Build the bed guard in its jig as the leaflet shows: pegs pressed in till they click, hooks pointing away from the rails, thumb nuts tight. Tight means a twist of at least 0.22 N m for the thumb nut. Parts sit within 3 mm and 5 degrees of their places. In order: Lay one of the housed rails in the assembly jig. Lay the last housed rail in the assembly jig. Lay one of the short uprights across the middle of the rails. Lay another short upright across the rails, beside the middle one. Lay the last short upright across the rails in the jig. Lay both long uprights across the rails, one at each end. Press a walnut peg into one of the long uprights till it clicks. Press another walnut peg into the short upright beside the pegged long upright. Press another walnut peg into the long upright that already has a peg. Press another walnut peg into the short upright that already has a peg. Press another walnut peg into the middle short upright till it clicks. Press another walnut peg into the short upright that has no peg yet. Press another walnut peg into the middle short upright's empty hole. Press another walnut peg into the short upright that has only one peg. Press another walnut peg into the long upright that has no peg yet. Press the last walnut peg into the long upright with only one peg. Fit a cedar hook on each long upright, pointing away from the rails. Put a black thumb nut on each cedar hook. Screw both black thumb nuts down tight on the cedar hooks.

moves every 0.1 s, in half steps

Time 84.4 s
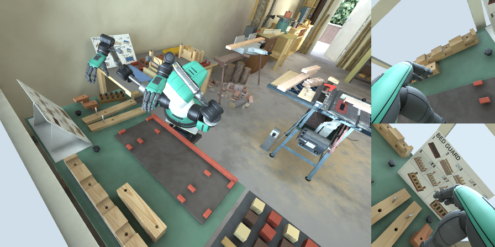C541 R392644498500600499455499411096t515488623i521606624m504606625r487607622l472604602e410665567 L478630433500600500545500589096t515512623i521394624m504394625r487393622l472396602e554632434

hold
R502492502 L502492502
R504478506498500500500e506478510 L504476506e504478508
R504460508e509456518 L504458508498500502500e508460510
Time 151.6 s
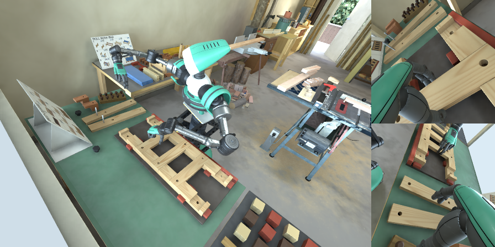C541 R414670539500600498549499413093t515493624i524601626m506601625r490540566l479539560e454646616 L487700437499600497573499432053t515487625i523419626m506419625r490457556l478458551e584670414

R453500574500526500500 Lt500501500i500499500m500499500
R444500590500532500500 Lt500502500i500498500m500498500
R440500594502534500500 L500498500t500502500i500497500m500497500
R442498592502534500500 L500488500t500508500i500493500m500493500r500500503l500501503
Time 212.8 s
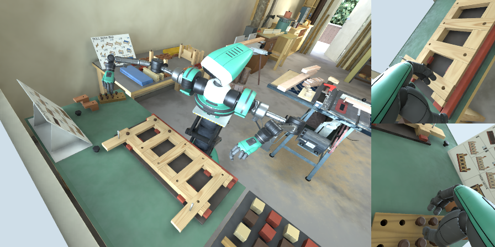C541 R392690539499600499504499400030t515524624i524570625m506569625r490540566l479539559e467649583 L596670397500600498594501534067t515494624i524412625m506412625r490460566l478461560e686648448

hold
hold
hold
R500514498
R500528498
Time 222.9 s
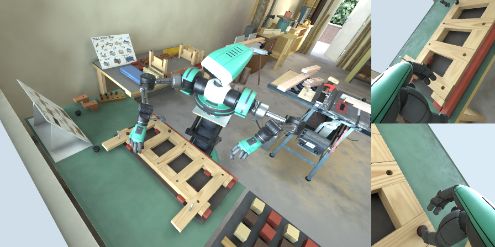C541 R467694413499600500478500402037t513518624i524570625m506570625r490540566l478539560e459652520 L597670397500600497594501534067t515494624i524412625m506412625r490460566l478461560e686648448

R496502500t504515498e498492508
R490486508t504516498
R481472521
R466470547t501508499
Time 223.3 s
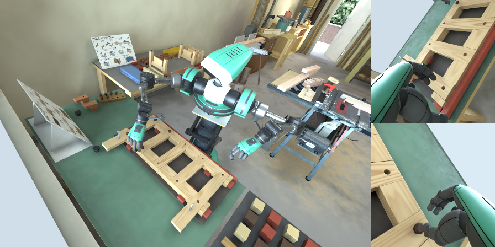C541 R466692414499600500479500402025t517530623i524570625m506570625r490540566l478539560e458650522 L596670396500600498594501534067t515494624i524412625m506412625r490460566l478461560e686648448

R453478572t498494501
R440490590t498491501
R436498595t498492501
R434498595
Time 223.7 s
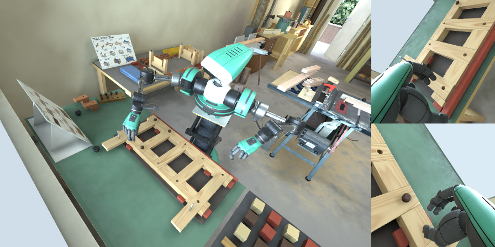C541 R454688431499600499478499402029t516526624i524570625m506570625r490540566l478539560e455651539 L596670397500600498594501534067t515494624i524412625m506412625r490460566l478461560e686648448

R436498595
R436500595 L500500500
R434500595t500499500
R434500595
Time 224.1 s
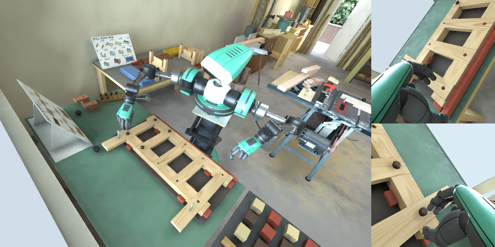C541 R440688451499600499478499402030t515525624i524570625m506570625r490540566l478539560e457651558 L596670397500600498594501534067t515494624i524412625m506412625r490460566l478461560e686649448

R434502595
R436502595
R434502595
R436500597
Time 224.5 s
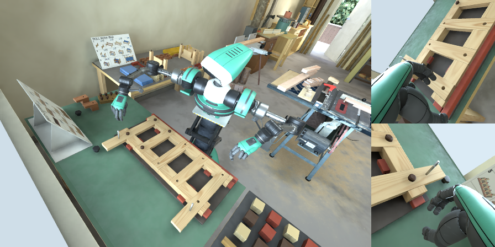C541 R427689470499600499478499402031t515524624i524570625m506570625r490540566l478539560e461650572 L596670397500600498594501534067t515494624i524412625m506412625r490460566l478461560e686649448

R434502597
R436502595
R436502595e520500537
R436502595e517506529
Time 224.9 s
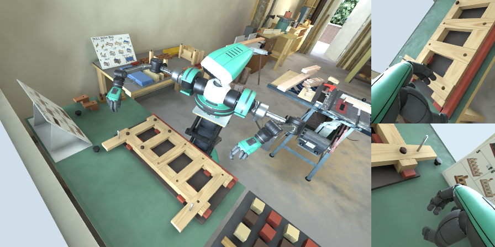C541 R414689490499600499478499402031t515524624i524570625m506570625r490540566l478539560e466648581 L596670397500600498594501534067t515494624i524412625m506412625r490460566l478461560e686648448

R434502595
R434504595
R436502595
R436500595
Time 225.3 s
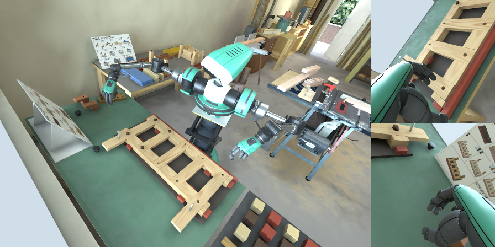C541 R400690510499600499478499402031t515524624i524570625m506570625r490540566l478539560e469649585 L596670397500600498594501534067t515494624i524412625m506412625r490460566l478461560e686648448

R436502593
R438502590
R442502584
R455500564
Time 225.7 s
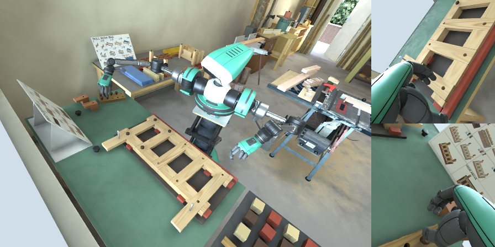C541 R388690529499600499478499402031t515524624i524570625m506570625r490540566l478539560e467649583 L596670397500600497594501534067t515494624i524412625m506412625r490460566l478461560e686648448

R470500543
R485500519
R496500508
R500498500500502500500
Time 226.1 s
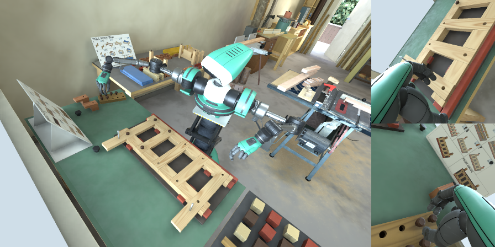C541 R384690534499600499479499402031t515524624i524570625m506570625r490540566l478539560e466649580 L596670397500600498594501534067t515494624i524412625m506412625r490460566l478461560e686648448

hold
hold
R500514500
R500528500
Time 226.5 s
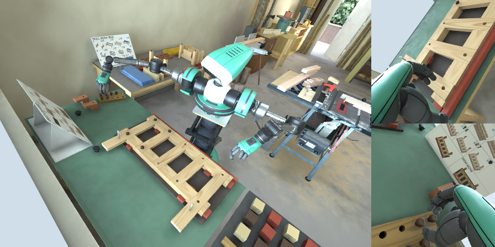C541 R384691534499600499478499403031t515524624i524570625m506570625r490540566l478539560e466649580 L596670397500600498594501534067t515494624i524412625m506412625r490460566l478461560e686648448

R500540500
R500540500
R500534502
R500524502
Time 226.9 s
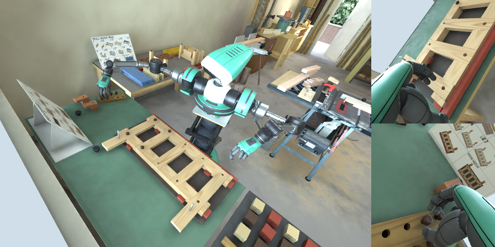C541 R384699534499600499478499403031t515524624i524570625m506570625r490540566l478539560e466649581 L596670397500600498594501534067t515494624i524412625m506412625r490460566l478461560e686648448

R500512500
hold
R502500500
Rt500502500i500498500m500498500
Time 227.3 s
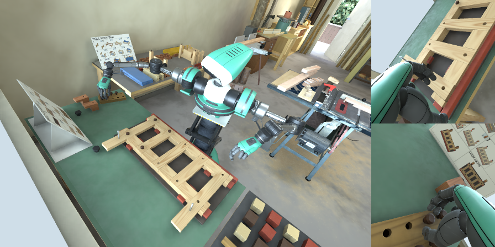C541 R384700534499600499478499403031t515524624i524570625m506570625r490540566l478539560e466650581 L596670397500600498594501534067t515494624i524412625m506412625r490460566l478461560e686648448

Rt500507500i500492500m500492500
Rt500511500i500488500m500489500
Rt500510500m500490500
Rt500502500i499499500m500499500l501500499
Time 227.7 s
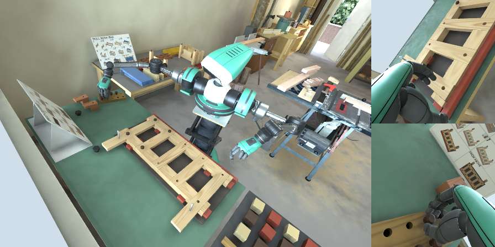C541 R384700534499600499478499403015t515531625i524561626m507561626r490540566l478539560e466650581 L596670397500600498594501534067t515494624i524412625m506412625r490460566l478461560e686648448

Rt501507497i499499498m500499498r500500498l501501498
Rt501512496i499496498m499496497r500500497l501500497
Rt501512496l501500497
Ri499493498m500494498r500500497l501500497
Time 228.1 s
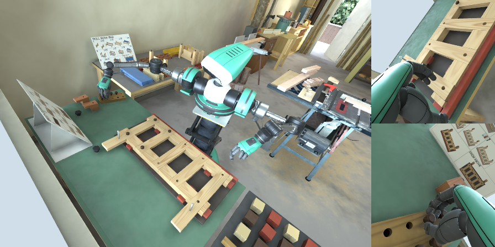C541 R384700534499600499478499403013t515533623i524562625m506562625r490540564l479539557e466650581 L596670397500600498594501534067t515494624i524412625m506412625r490460566l478461560e686648448

Rr500500497
Ri499492498m500494498l500500498
Rt501511497i499493498r500500497l500500498
hold
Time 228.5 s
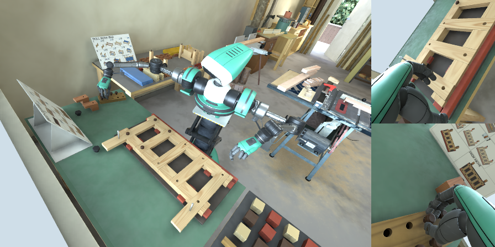C541 R384700534499600499478499403013t515533623i524561625m506561625r490540561l479539555e466650581 L596670397500600498594501534067t515494624i524412625m506412625r490460566l478461560e686648448

Rr500501497l500501498
hold
R500498500 L502500498
R500492500r500501498l500501499 L510500494
R500484498 L520498489
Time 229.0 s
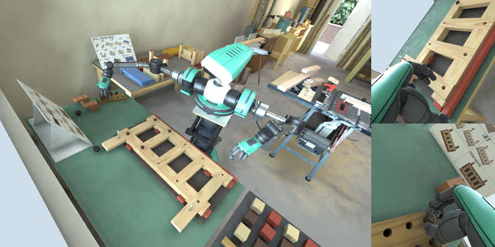C541 R384700534499600499478499403013t515533624i524561625m506561625r490541557l479540552e466650581 L597670396500600497594501534067t515494624i524412625m506412625r490460566l478461560e686648448

R502470494 L527498487
R509460486r499501499l500501499 L527500485
R519460465 L516500491
R535468439 L506500496
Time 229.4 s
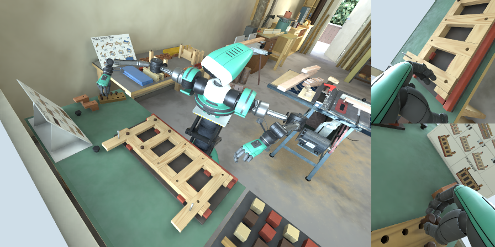C541 R385693531499600499478499403013t515533624i524561625m506561625r490542556l478542551e466649582 L601670394500600498594501534067t515494624i524412625m506412625r490460566l478461560e688644451

R545480418e506504510
R552488408
R556492402
R558492402
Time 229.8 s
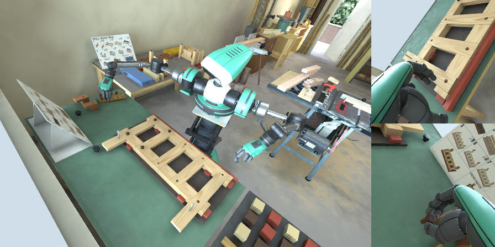C541 R395690513499600499478499403013t515533624i524561625m506561625r490542556l478542551e467649583 L602670393500600498594501534067t515494624i524412625m506412625r490460566l478461560e688644451

R560492402
R562492404
R564492407
R566492407
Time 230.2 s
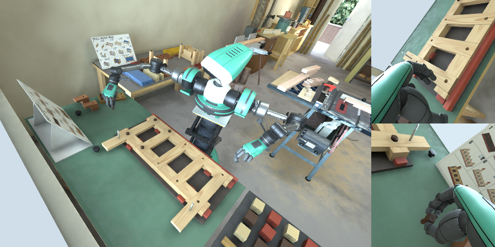C541 R406689496499600499478499403013t515533624i524561625m506561625r490542556l478542551e465649580 L602670393500600498594501534067t515494624i524412625m506412625r490460566l478461560e688644451

R570492411
R572492413
R576492417
R579490419
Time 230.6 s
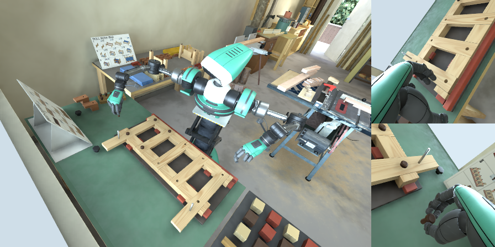C541 R423687475499600499478499403013t515533624i524561625m506561625r490542556l478542551e462649574 L602670393500600498594501534067t515494624i524412625m506412625r490460566l478461560e688644451

R583490423
R587492428
R591492434
R595494438e484496457
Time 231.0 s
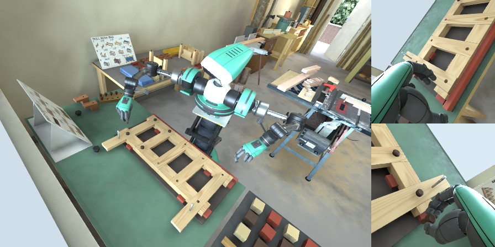C541 R440685460499600499478499403013t515533624i524561625m506561625r490542556l478542551e459650566 L602670393500600498594501534067t515494624i524412625m506412625r490460566l478461560e688644451

R598496444
R600496448
R604500454
R606498458
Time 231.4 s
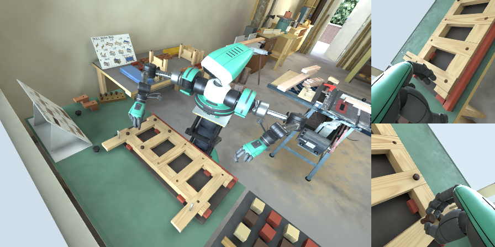C541 R461685449499600499478499403013t515533624i524561625m506561625r490542556l478542551e456650556 L602670393500600498594501534067t515494624i524412625m506412625r490460566l478461560e688644451

R608500464
R609500471e494494440
R611500475e497492436
R611498477e499490432
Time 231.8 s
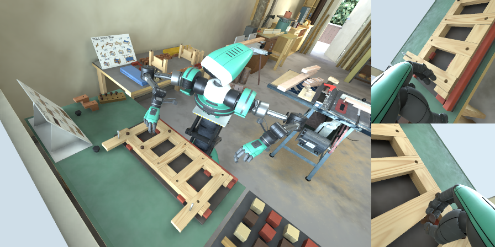C541 R480685443499600499478499403013t515533624i524561625m506561625r490542556l478542551e455649544 L602670393500600498594501534067t515494624i524412625m506412625r490460566l478461560e688644451

R611500481
R613498483
R615500487
R613500489
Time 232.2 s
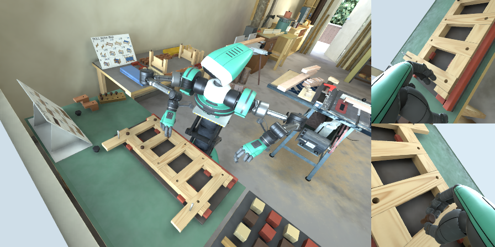C541 R507685439499600499478499403013t515533624i524561625m506561625r490542556l478542551e457648528 L602670393500600498594501534067t515494624i524412625m506412625r490460566l478461560e688644451

R604502490
R592504492500498502500e529488419
R568506495
R542506496
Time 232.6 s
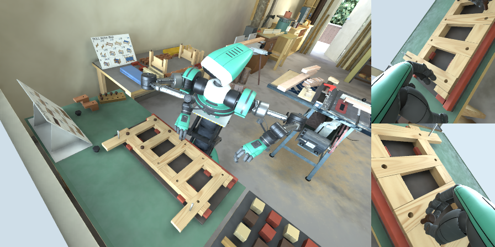C541 R525686437498600499478499402013t515533624i524561625m506561625r490542556l478542551e462646512 L602671393500600498594501534067t515494624i524412625m506412625r490460566l478461560e688644451

R518504499
R504502502500500498500
R500500502
hold
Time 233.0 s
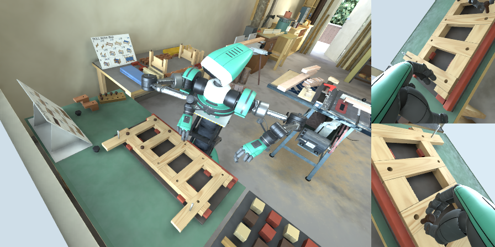C541 R528686437499600499478499402013t515533624i524561625m506561625r490542556l478542551e463647510 L602670393500600498594501534067t515494624i524412625m506412625r490460566l478461560e688644451

R502500498
R504504494
R510510492502500498500
R512512491
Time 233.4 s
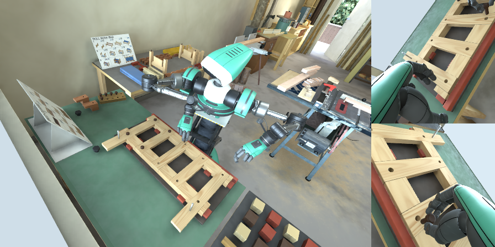C541 R529687436500600500478500402013t515533624i524561625m506561625r490542556l478542551e464647508 L602670393500600498594501534067t515494624i524412625m506412625r490460566l478461560e688644451

R512510491502500498500
R506508494
R502508496
R498508498
